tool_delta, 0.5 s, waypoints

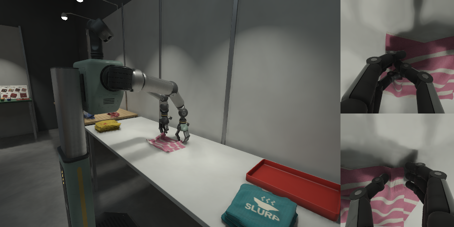R 104 510 1276, -1 100 0, 84 1 -54, 33, tips 0 -26 145, 23 24 146, 0 24 146, -23 24 147. L -47 478 1371, 0 100 -1, 69 0 -73, 0, tips 0 3 142, 23 7 141, 0 -13 149, -23 8 141. Base. Camera 533, 0 22 98, 100 -1 0

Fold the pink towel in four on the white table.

R501500505499499501499t500500500i500500500m500500500r500500500 L500500500t500485490i500500499m500520492r500501500 B499500500
